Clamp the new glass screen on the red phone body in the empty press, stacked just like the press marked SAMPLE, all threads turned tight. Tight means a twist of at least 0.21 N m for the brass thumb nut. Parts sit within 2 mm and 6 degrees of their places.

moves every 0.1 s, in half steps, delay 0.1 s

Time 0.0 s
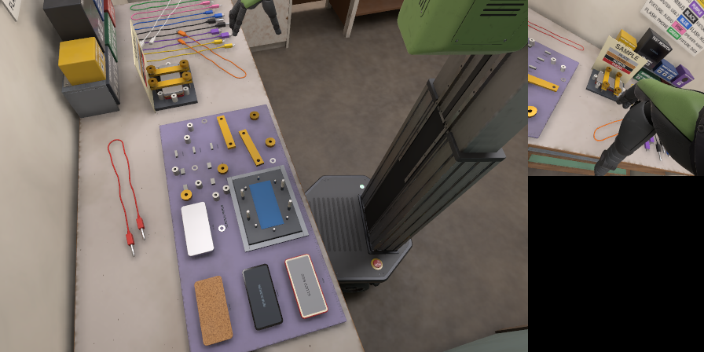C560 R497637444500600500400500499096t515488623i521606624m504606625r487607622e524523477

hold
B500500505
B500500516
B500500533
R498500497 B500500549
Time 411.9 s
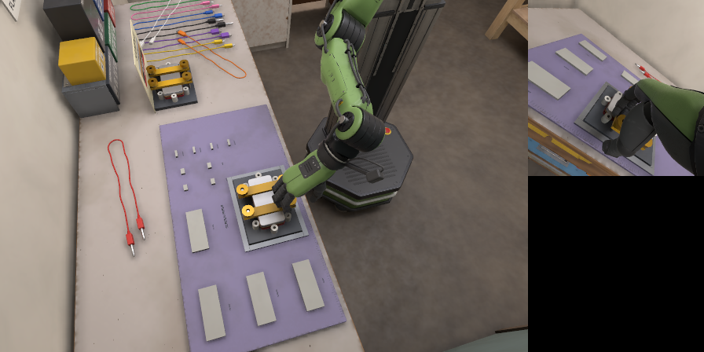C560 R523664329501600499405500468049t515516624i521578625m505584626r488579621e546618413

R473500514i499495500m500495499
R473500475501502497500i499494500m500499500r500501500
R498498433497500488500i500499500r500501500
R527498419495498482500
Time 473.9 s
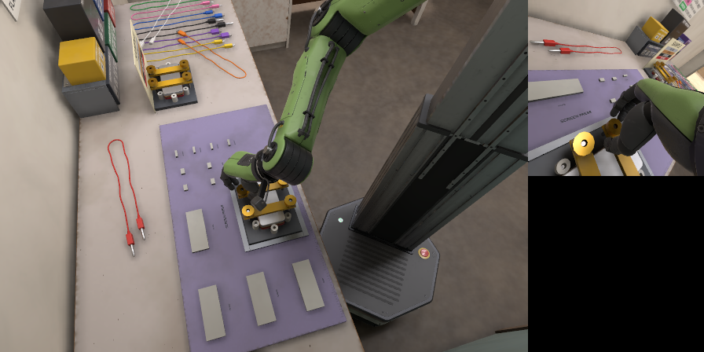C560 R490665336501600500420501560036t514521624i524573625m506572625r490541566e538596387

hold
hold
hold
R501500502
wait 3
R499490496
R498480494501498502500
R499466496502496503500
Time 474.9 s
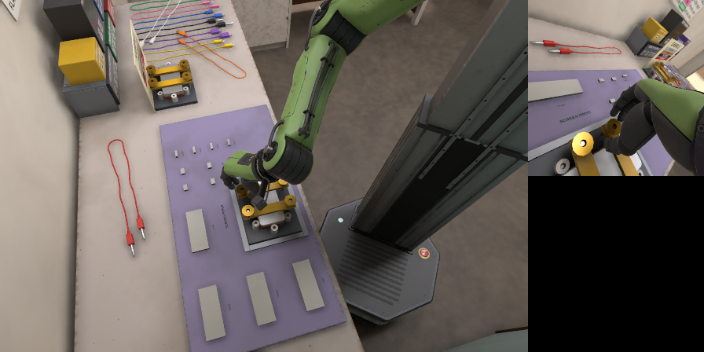C560 R490664336500600500420500560036t514521624i524573625m506572625r490541566e538596388

R502458499503496505500
R500468500
R500488500
hold
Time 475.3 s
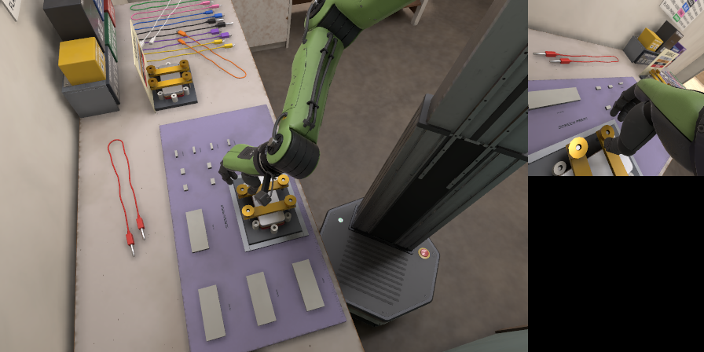C560 R490657336498600501419497558036t514521624i524573625m506572625r490541566e536594389

hold
B500500505
B500500518
B500500534
R501498497 B500500541
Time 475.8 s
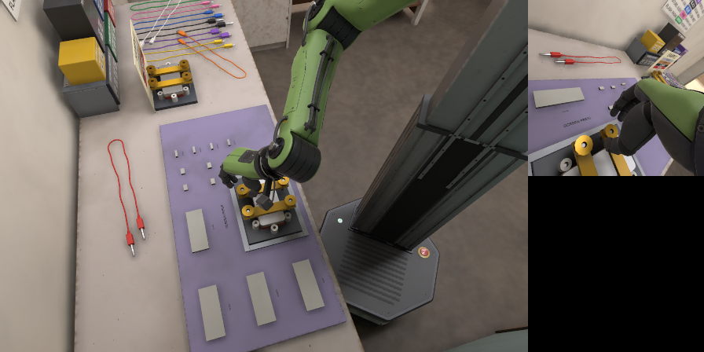C560 R491657332498600501417497556036t514521624i524573625m506572625r490541566e535594388

B500500533
B500500516
hold
hold
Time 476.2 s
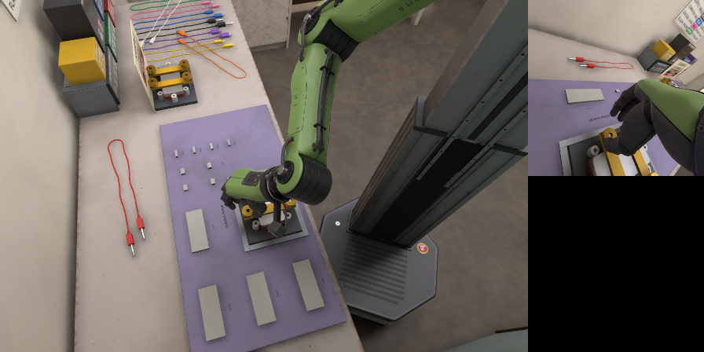C560 R493657321497600501413497549036t514521624i524573625m506572625r490541566e532594379

hold
hold
hold
R500500500500492500500
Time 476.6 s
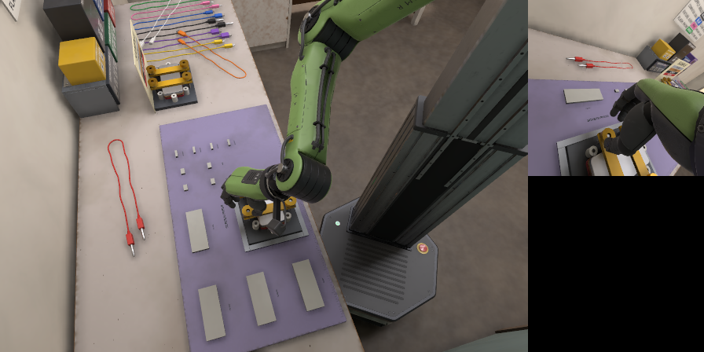C560 R492657322497600501413497549036t514521624i524573625m506572625r490541566e532594380

R501500502500484500500
R501500502499476498500
R501502502499474498500
R503502501499470498500
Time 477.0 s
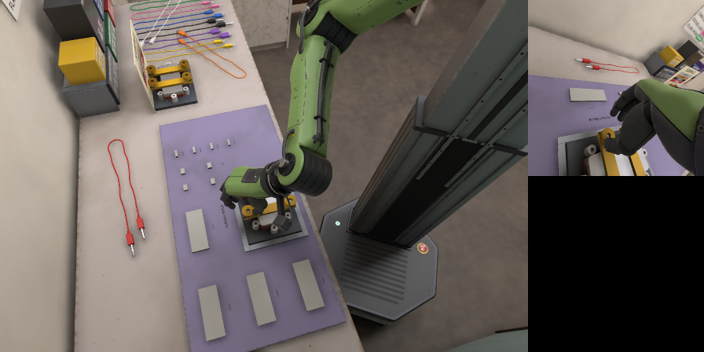C560 R492657322498600501408498538036t514521624i524573625m506572625r490541566e532592382

R503502501499466498500
R503500501500464500500
R503502501500464500500
R503502501500464500500
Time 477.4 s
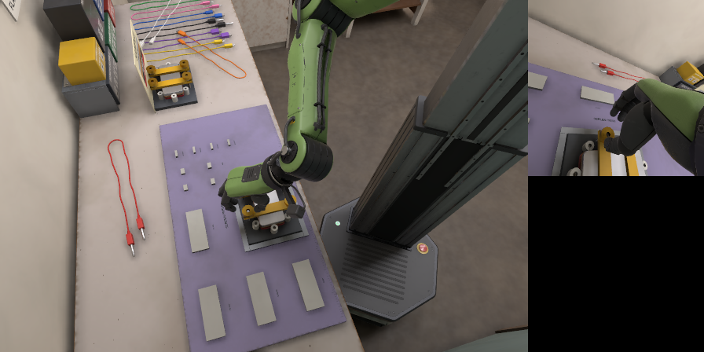C560 R493658322499600500401499515036t514521624i524573625m506572625r490541566e529587388

R503502501500464500500
R503502501500464500500
R503502501500464500500
R503504501499464498500
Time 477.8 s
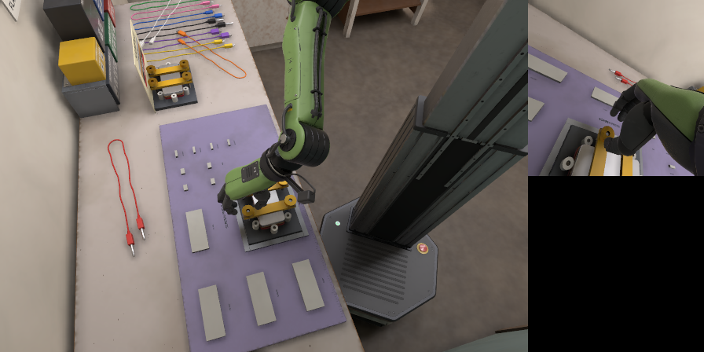C560 R493658322499600500401499489036t514521624i524573625m506572625r490541566e526580393

R501504502499464498500
R501502502502466499500
R503502501502464499500
R502502499501464497500
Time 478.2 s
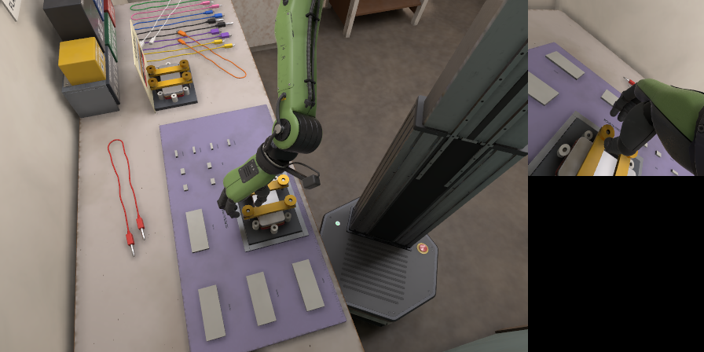C560 R493659322500600501407500464036t514521624i524573625m506572625r490541566e522573395

R501502502501464497500
R501502502502466499500
R501502502502466499500
R502502499500464500500
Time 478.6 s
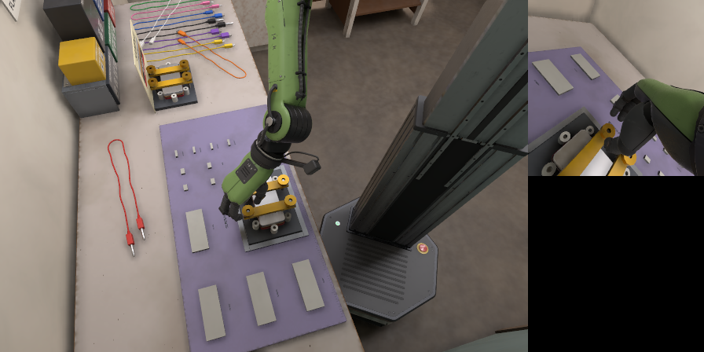C560 R494659323501600501419501441036t514521624i524573625m506572625r490541566e518567396

R502502499499464498500
R503502501499466498500
R501502502500466500500
R501502502500470500500
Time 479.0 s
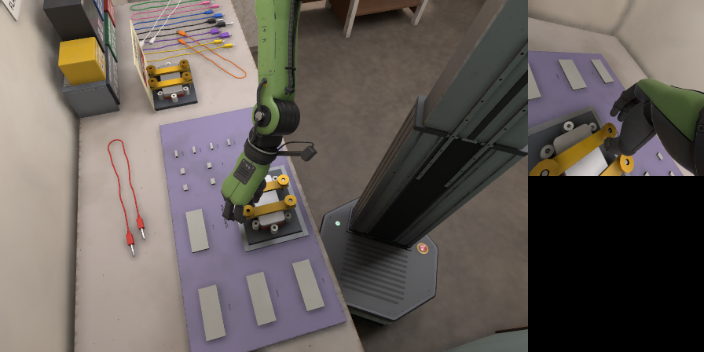C560 R494660323501600501436501423036t514521624i524573625m506572625r490541566e514561395

R501502502498476501500
R503500501498486501500
R502500499500494500500
hold
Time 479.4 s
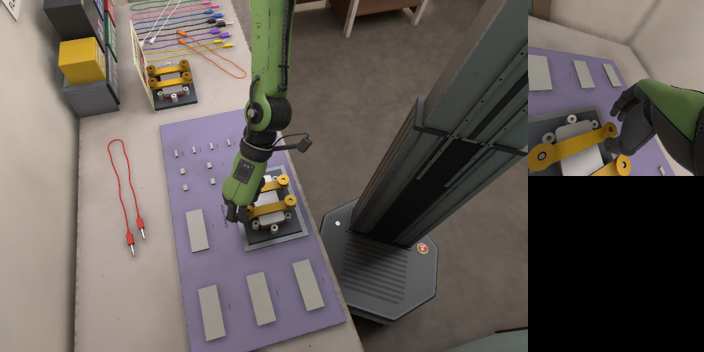C560 R494660323500600501449501414036t514521624i524573625m506572625r490541566e513559395

hold
R500500500
hold
R498504501
R499512503498500501500
R499518503497500502500
R501524502495500503500
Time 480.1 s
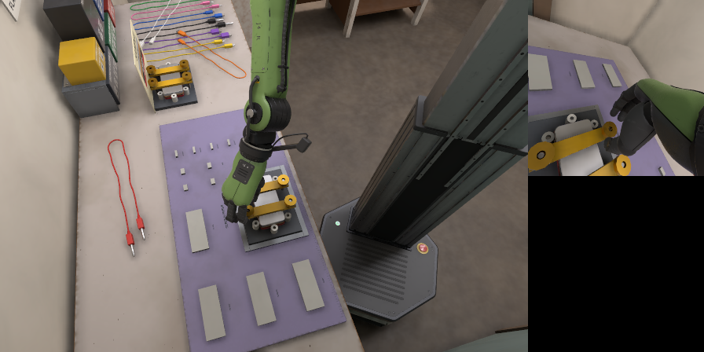C560 R494661323500600500449500414036t514521624i524573625m506573625r490541566e514560395

R500522500
R502512499
hold
R501500497500500500500
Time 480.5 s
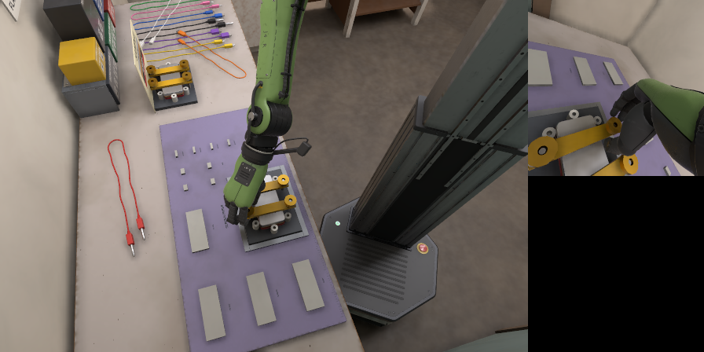C560 R494665323498600498449497414036t514521624i524573625m506572625r490541566e519566397

hold
R500500500
hold
Rt501504500i500495500m500495500
hold
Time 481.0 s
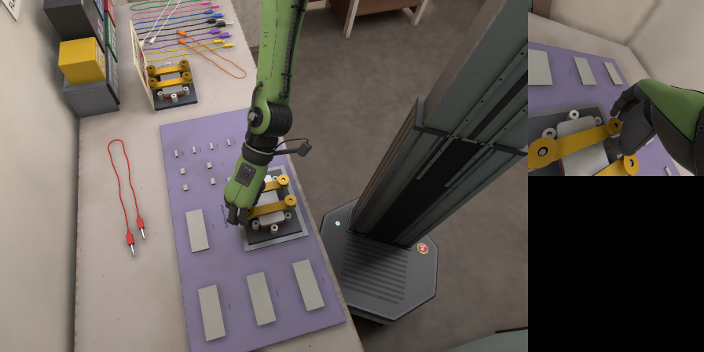C560 R494665323498600497449497414036t514521624i524573625m506572625r490541566e519567397

Rm500495500
Rt500503500i500495500m500495500
Rm500495500
Rt500503500i500495500m500495500
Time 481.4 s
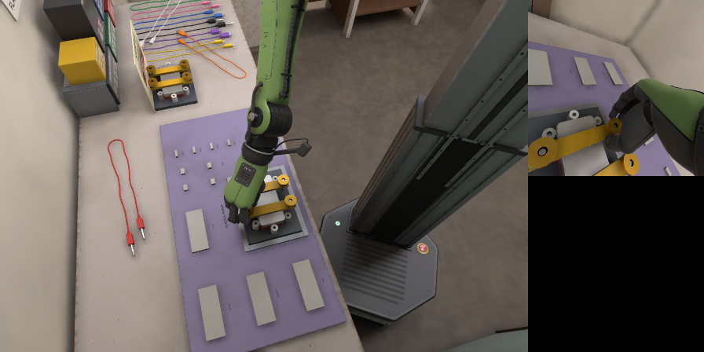C560 R494665323498600497449497414025t515526624i524566625m506566625r490541566e519567397

Rt500503501i499500500m500501500
Rt500503501i500501500m500501500
Rt501506499i499495499m500495498
Rt502522492i498486496m499486495r500500498
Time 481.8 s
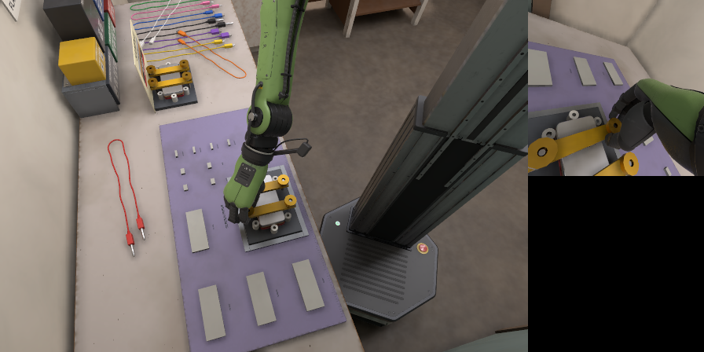C560 R494665323498600497449497414023t515528625i524566626m506566626r490541566e519567397

Rt504536483i497478492m499479491r500500497
Rt505539480i497477490m499478489
Rt506540479i497476490m499478489r500500497
Rt506540480r500500497
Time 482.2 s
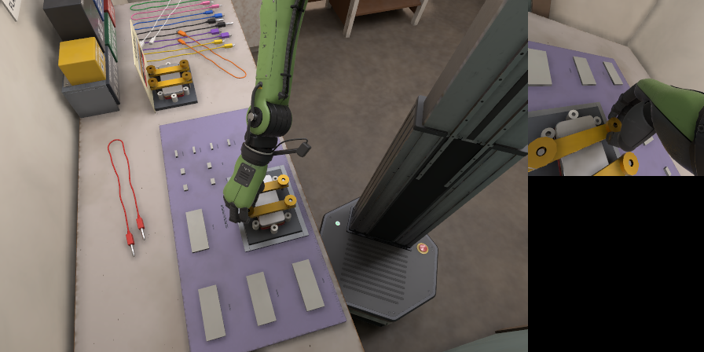C560 R494665323498600498448497414017t514530624i525563625m509563625r490541563e519567397

Ri494478491
Rt508539480r500501497
hold
Rt506536482i494480492m503481491r500501497
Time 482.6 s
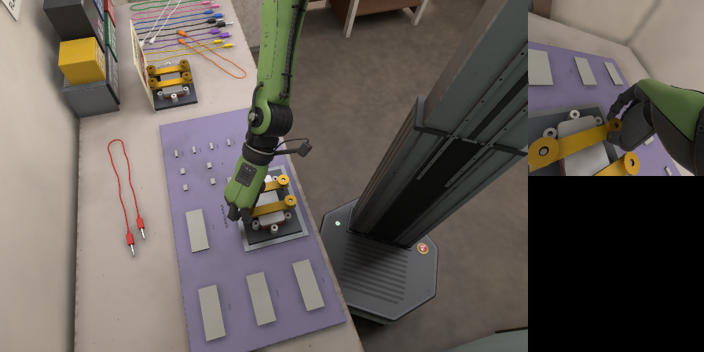C560 R494665323498600497449497414015t515531623i526561625m502561625r490541559e519567397

Rt506537481i494479491
R498498497t504533485i495480492m502483492r500501498
Rt502527489i496482493m501485493r500501498
Rt501532486i496480492m501484492
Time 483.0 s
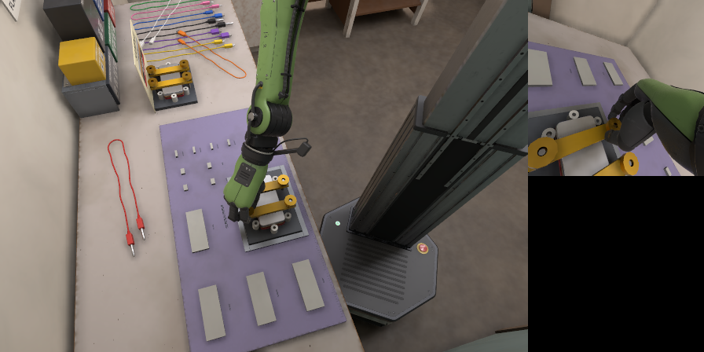C560 R494665323498600497449497414015t517531624i525562625m504560625r490542557e519567397

Rt502536483i494479491m501483491r500501499
Rt500530487i495482493m501486493
R501500497501506502500t501535484i496479492m501484492
R498500497503532498500t501538481i497477490m502482490
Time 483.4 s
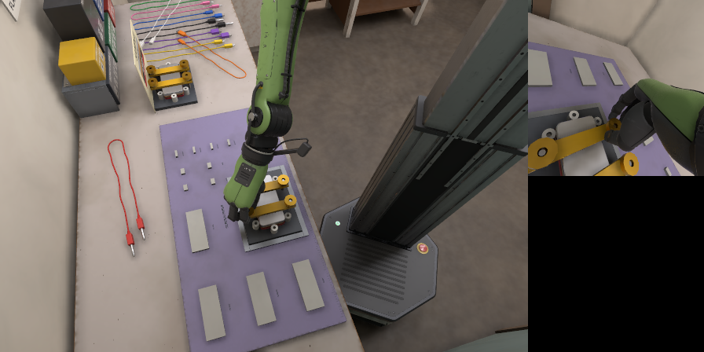C560 R494665323498600497448497414016t518530624i524563626m504560625r490543555e519567397

R499500496505562494500t500535484i495480492m500484492
R499500496504580495500t501538481i493479491m498482491
R501498497504584495500t504541479i492479490m497481490
R497498499502584496500m500480490
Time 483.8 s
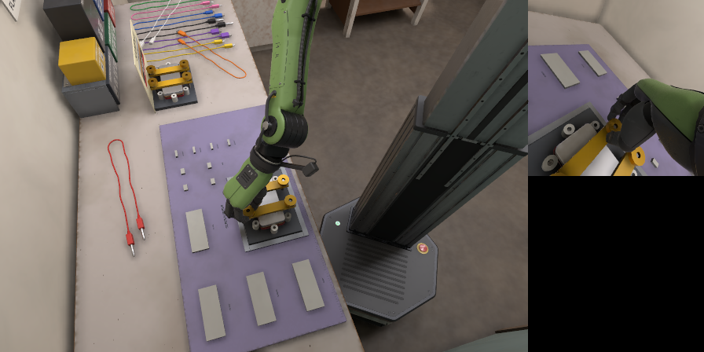C560 R494665323501600500417501444016t514530624i524561625m504561625r490543555e523572397

R497500499501578497500m501480489
R502498499501550497500t506538482i498480492m498483492
R503498498502522499500t508542479i499479491m496482491
Rt511542479m497481491
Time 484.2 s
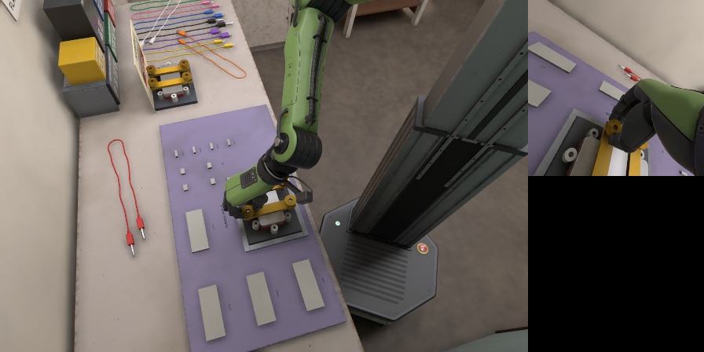C560 R494665323503600500401503485017t510529624i523561625m507561625r490543555e529583393

Rm499480490
Rt508533487i496485494m498485493
Rt502512497i498495499m498494498
Rt499500500i499501500m498501500
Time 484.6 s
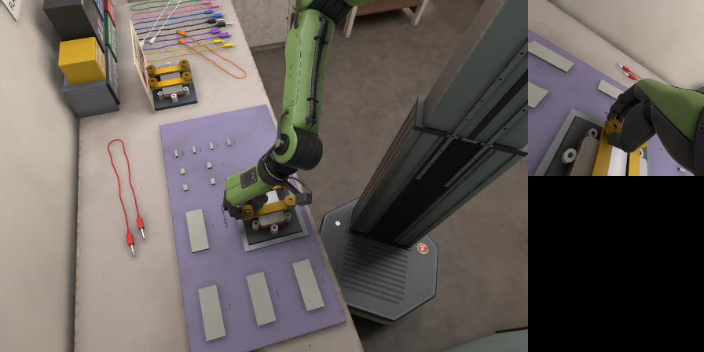C560 R493665323503600501401503486017t511528624i526560625m508561625r490543555e529584392

Rt499499500i500502500m499502500
Rt500498500i500503500m499503500
R503500501t500497499i500504500m499504500
Rt503492499i499510500m500510499r500498504
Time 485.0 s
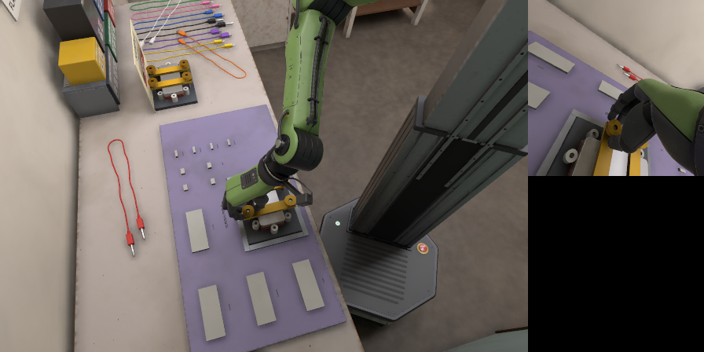C560 R494665322503600501401503486023t509525624i525563625m507565626r490543555e529584392

Rt504494500i499508500m500508500r500497506
Rt504497501i499506500m500505500r500498507
Rt503501501r500499506
Rr500500505
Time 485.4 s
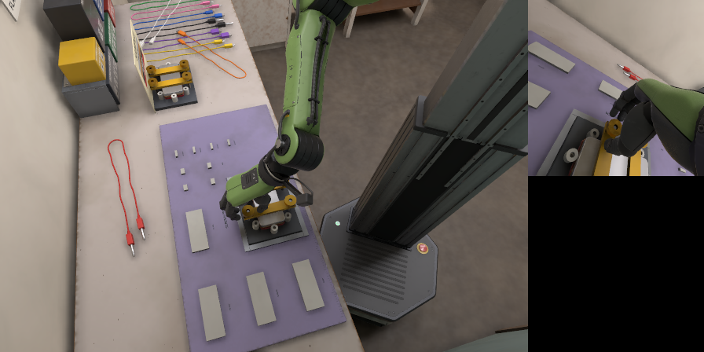C560 R494665322503600501401503486038t513519624i524572625m507573625r490541562e529584392

hold
hold
R500498500500480500500
R500496500498460501500
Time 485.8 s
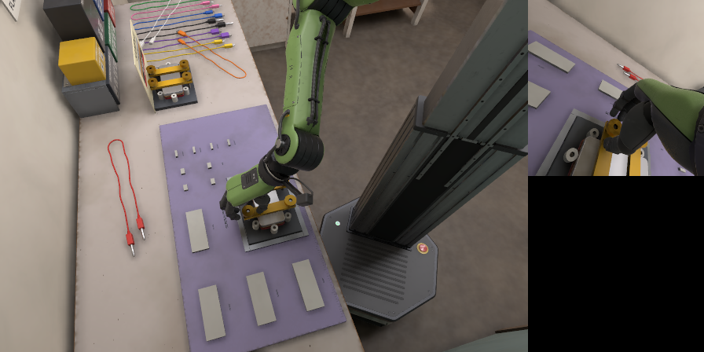C560 R494665322503600501401503485036t515521624i524572625m507573625r490541566e530584392

R501494502498450501500
R501496502498450501500
R500498500499450503500
R500500500499450503500
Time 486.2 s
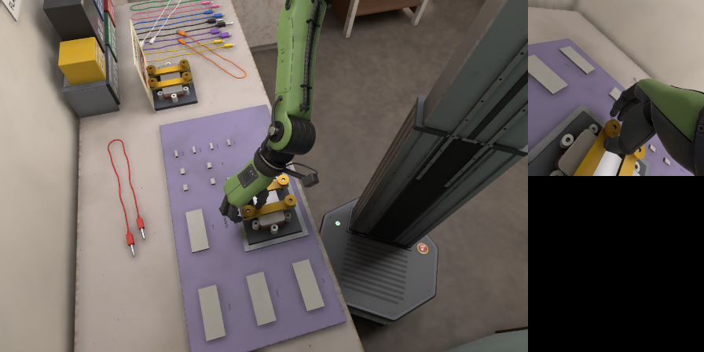C560 R494664323501600501412501452036t515521624i524572625m507573625r490541566e525576396

R502502499498452501500
R503504501497452502500
R501504502495452503500
R501502502496454505500
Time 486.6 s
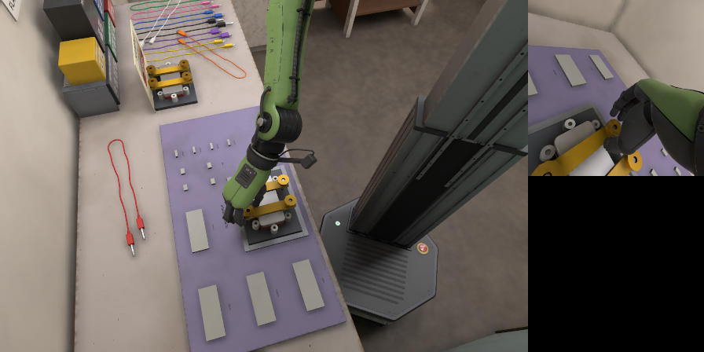C560 R494665323499600500434499425036t515521624i524572625m507573625r490541566e520569397

R501500502498470504500
hold
R500500500
hold
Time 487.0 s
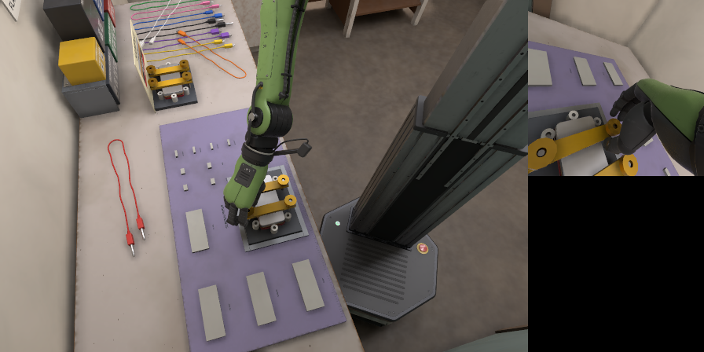C560 R494665323497600498449497414036t515521624i524572625m507573625r490541566e519567397

hold
hold
hold
R502500499
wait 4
Rt500505500i500497500m500496500
R501500502i500496500m500495500
Rt500505500i500496500m500495500
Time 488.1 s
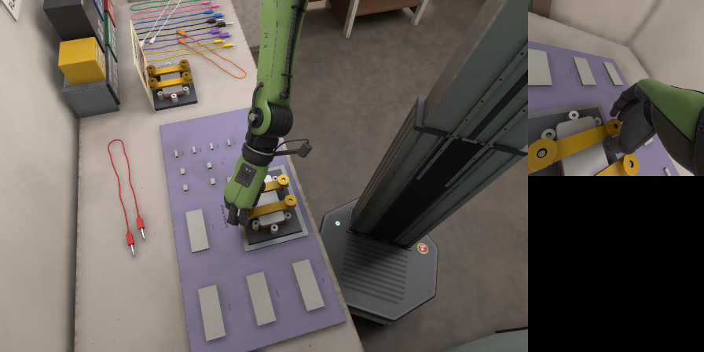C560 R494665323497600498448497414032t515523625i524571625m507571625r490541566e519567397

Rt500505500i500496500m500495500
Rt500505500i500496500m500495500
Rt500505500i500496500m500495500
Rt500499500i500496501m500499500
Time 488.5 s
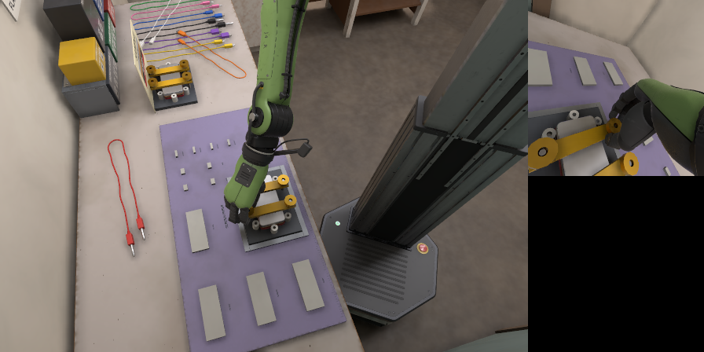C560 R494665323497600498449497414022t515528625i524565625m507565626r490541566e519567397

Rt500502499i499500500m500498499
Rt502518494i498493497m499491496r500500499
Rt504535486i497486494m499484493r500500497
Rt506544478i497480492m499479490
Rt506542479m499479490r500500497
R501500497i498479492r500500497
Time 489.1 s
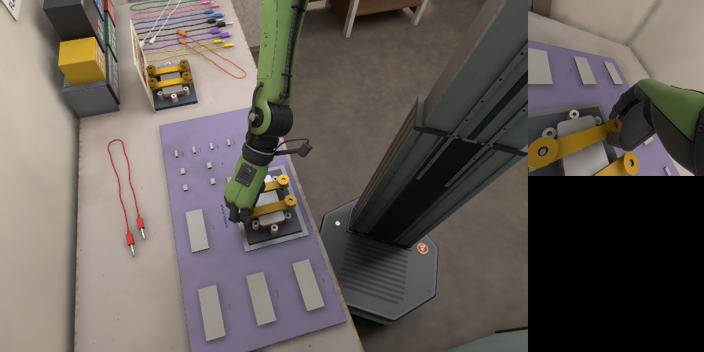C560 R494665323497600498449497414018t514531624i523564625m507564625r490541563e519567397

hold
Ri497480492r500500497
R501500497499504498500
R502500496502528496500r500501497
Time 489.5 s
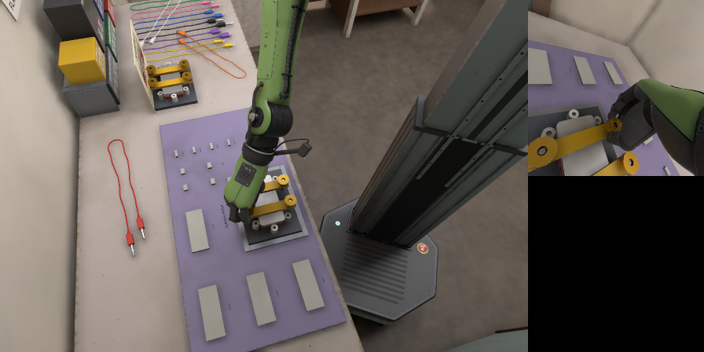C560 R494665323497600498448497414017t514531624i525563625m507563625r490541560e519567397

R499500496504556495500
R499500496504572495500
R499500498504576495500t510541479r500501498
R499500498502576496500
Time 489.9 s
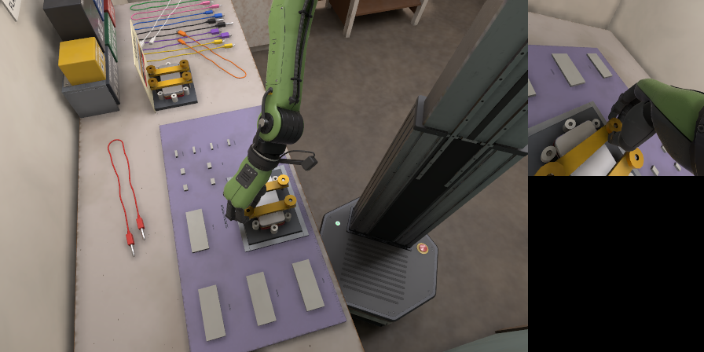C560 R494665323500600500424500435017t511531624i524562624m507563625r490542557e522572397

R499500498501576497500t513541478m498479489r500501499
R499500498502574499500
R499500498502576499500
R499500496502576499500t515542478i496483493
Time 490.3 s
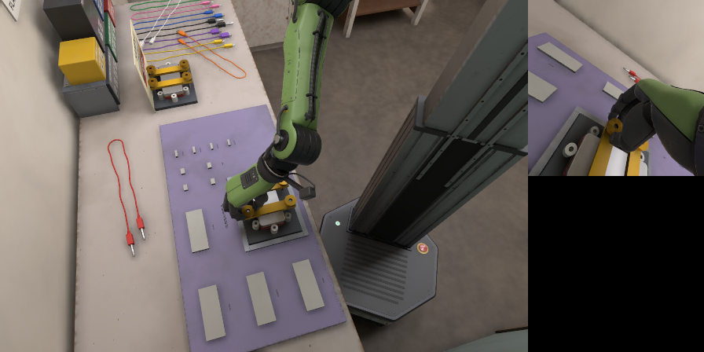C560 R494665323503600500402503482017t509530624i524561624m506563625r490543556e529583393

R499500496502576499500
R498500497501576502500
R499500498502570503500t518542477m499479490
R501500497501546502500
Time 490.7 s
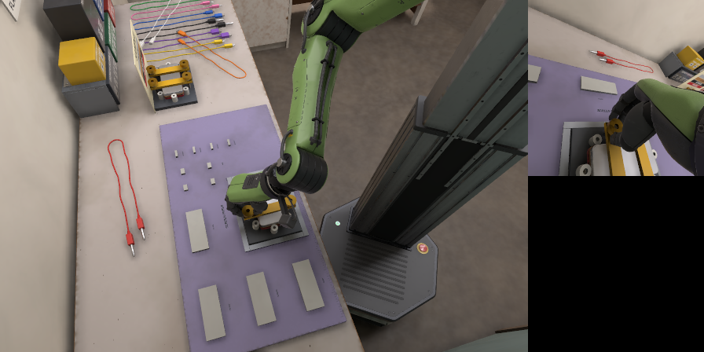C560 R494665322503600499406503534017t507530623i523561624m506563625r490543556e534594383

R500500500501520502500
Rt514541478m501476489
hold
R502500503
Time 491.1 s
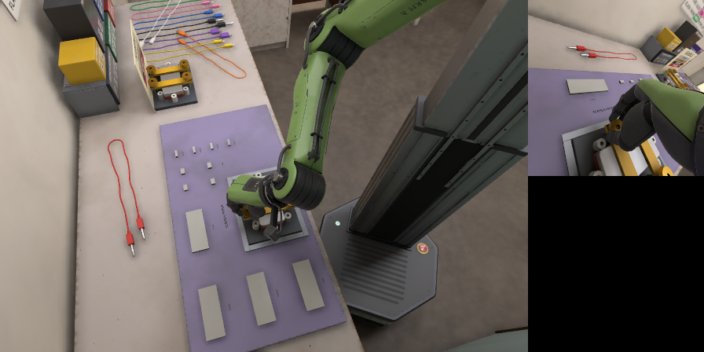C560 R493665322501600499415502552016t514531624i522560624m505565626r490543556e535597378

hold
Rt506532486i499488495m498482491
Rt502512497i500496499m499494498
R503500501500502500500t500499500i500501500m500501500
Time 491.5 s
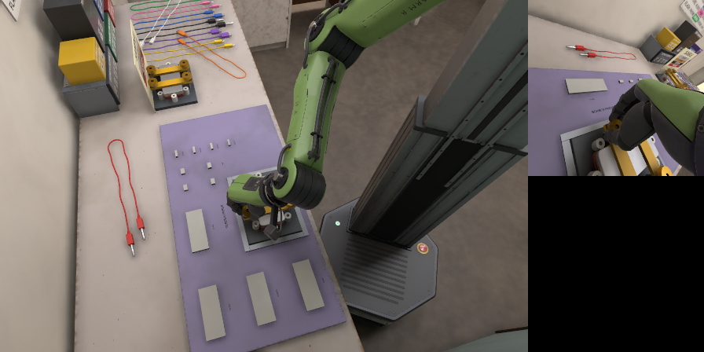C560 R494665322501600499415501552017t518531624i523561624m507564625r490543556e535597378

Rt500498500i499502500m501502500
Rt500497500i499503500m501503500
R500500500t501496500i499504500m500503500
R500500500t499491500i500510501m500508500r500498504
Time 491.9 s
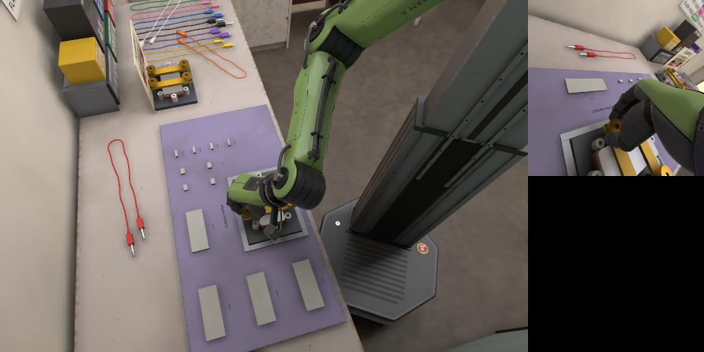C560 R494665322501600499415501553022t517528624i523564624m507567626r490543556e535597378

Rt499493500i501511501m499505500r500497506
Rt498496500i501506501r500498508
Ri501500500
Rm500499500r500500504
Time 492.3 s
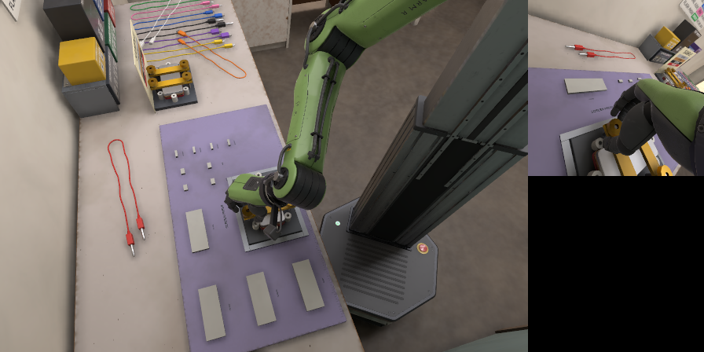C560 R494665322501600500415501553038t516520624i523574625m506573626r490540562e535597378

hold
Rt500501500
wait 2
R501498502499478498500
R502496503499458498500
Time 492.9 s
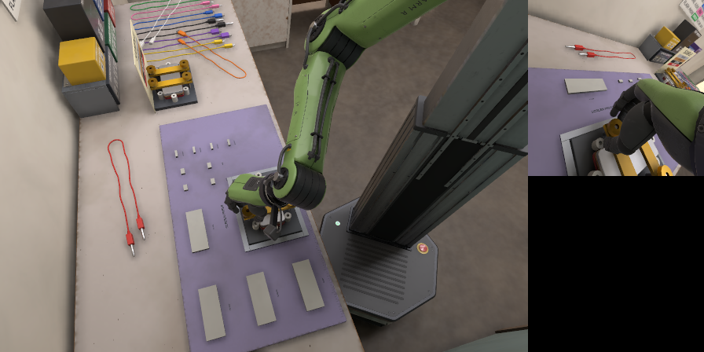C560 R494665322501600499415501553036t515521624i524572625m506572626r490540566e535597378

R503494505499448498500
R501494502499446498500
R502496499500446500500
R501500497500446500500
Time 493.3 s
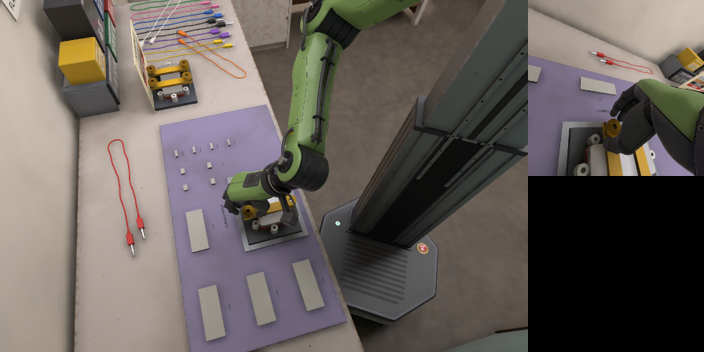C560 R494664323502600500403502522036t515521624i524572625m506572626r490540566e533591386

R502502499500446500500
R503504501500446500500
R501504502498448501500
R500506500498452501500
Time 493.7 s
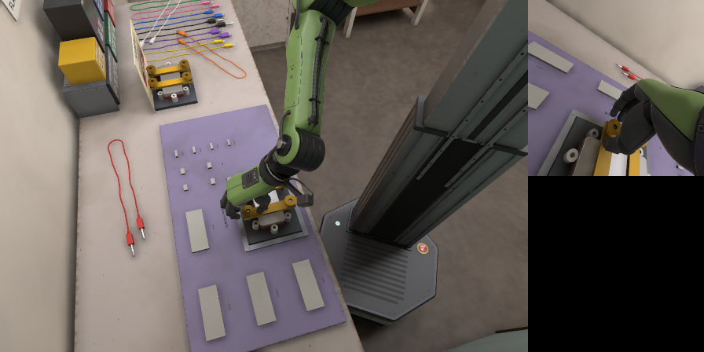C560 R494664322502600501401503483036t515521624i524572625m506572626r490540566e529583393

R500504500498468501500
hold
hold
hold
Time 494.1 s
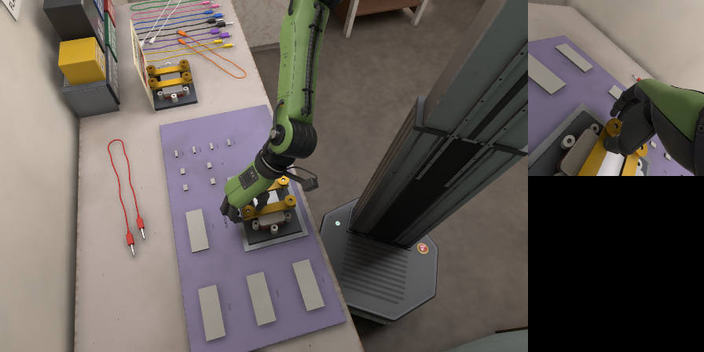C560 R494665323502600501408502460036t515521624i524572625m506572626r490540566e526578395

hold
Rt500504500i500496500m500495500
Ri500495500m500494500
Rt499504500i500495500m500494500
R503500501500500500500t499504500i500495500m500494499
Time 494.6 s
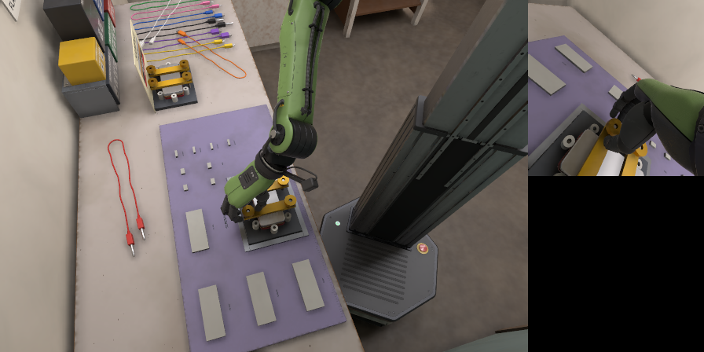C560 R494665323502600501408502461030t516524624i524569625m506569626r490540566e526578395

Rt500504500i500495500m500494500
Rt500504500i500495500m500499500
R500498500t500504500i500495500
Rt501515496i499493498m500491496r500500499
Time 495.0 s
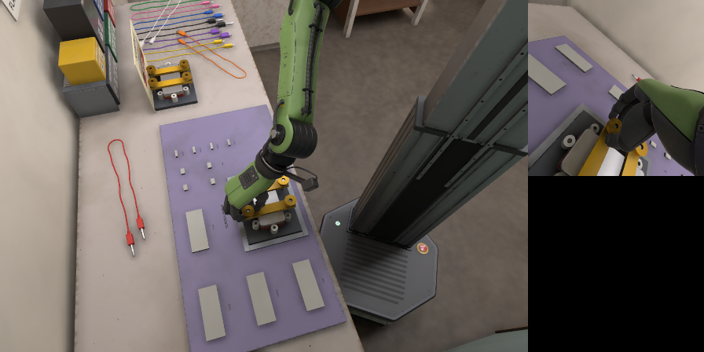C560 R494665323502600501408502461022t515528625i524564626m506565626r490540566e526578395

Rt503529488i498486494m499483492r500500497
Rt503530487i497486494
Rt503531487i497485494m499482492r500500497
Ri497485495m499483493r500500497
Rt503532487i498484495m499482493
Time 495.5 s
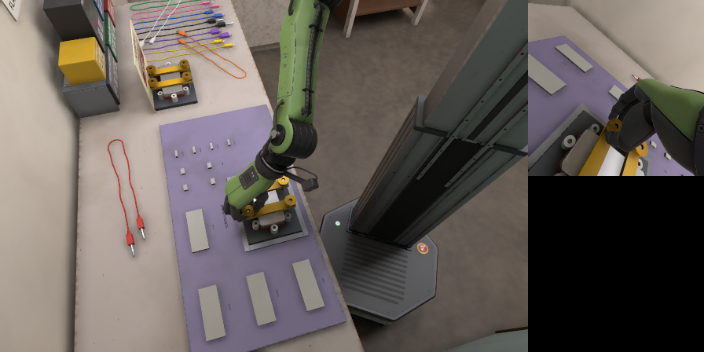C560 R494665323502600501408502461018t516530624i523562625m506563625r490540562e526578395

Rt502530488i498485495m499483493r500501497
Rt503534485i497484494m500481492r500501497
R501500502t502531488i497486495m501484493
Rr500501498
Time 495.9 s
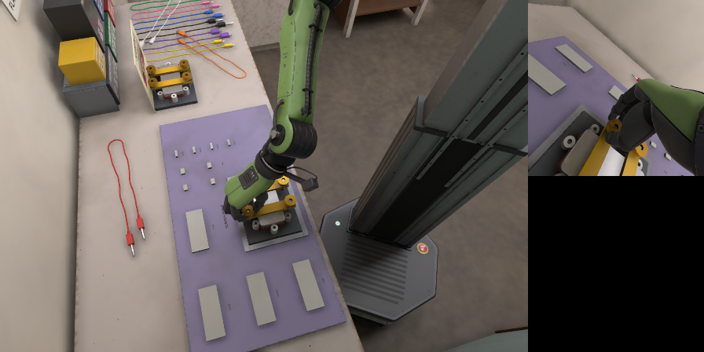C560 R494665322502600501408502461017t515530624i523562625m505563626r490541558e526578395

R501500502500516500500t503537483i498483493m499481490r500501498
R500500500502540499500t502531487i498486494m498484492
R500500500502560499500t503533486i498485494m499483492r500501499
R500498500502566499500t506537483i497485494m501480490r500501499
